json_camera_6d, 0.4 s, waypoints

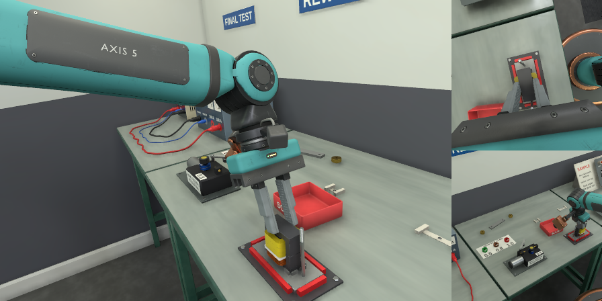R 88 112 460, 26 97 2, -89 25 -38, 27. Camera 357, -12 -93 -34
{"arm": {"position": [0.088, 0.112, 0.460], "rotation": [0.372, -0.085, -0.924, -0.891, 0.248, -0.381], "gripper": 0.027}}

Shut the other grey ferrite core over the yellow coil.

{"arm": {"position": [0.088, 0.112, 0.460], "rotation": [0.372, -0.087, -0.924, -0.891, 0.248, -0.381], "gripper": 0.039}}
